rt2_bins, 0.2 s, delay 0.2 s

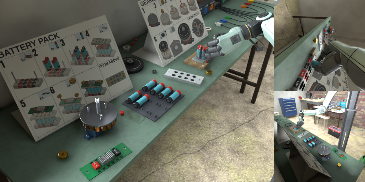R 573 244 51, 43 71 -56, -85 52 0, 6, tips 21 39 148, 21 74 150, 8 54 78, -14 51 69. Base. Camera -537 393 642, 79 12 -60, 14 -99 -1

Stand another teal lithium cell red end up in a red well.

0 128 128 128 128 128 128 236 128 127 128 128 129 128 128 128 128 128 128 128 128 128 128
